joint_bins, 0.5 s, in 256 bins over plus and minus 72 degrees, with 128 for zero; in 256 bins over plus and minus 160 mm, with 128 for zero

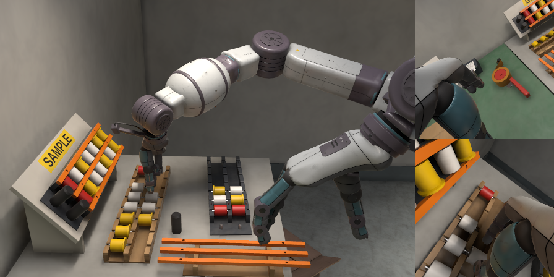R joints 138 26 -114 78 92 -93 137, 864 -154 69, -1 25 -97, 3 -97 -25, 20, tips 22 30 153, 22 87 155, 9 54 93. L joints 91 82 -16 130 88 -99 42, 520 398 335, 0 0 -100, -100 0 0, 119, tips 22 14 152, 30 -130 154, 6 -130 154. Torso joints 349. Base. Camera 654 929 726, 4 -91 -42, -100 -4 0

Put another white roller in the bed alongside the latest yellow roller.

124 127 128 128 126 130 130 22 127 134 128 128 121 128 128 128 128 128 128 128 128 128 128 128 255 128 128 128 128 128 128 128 128 128 128 128 128 128
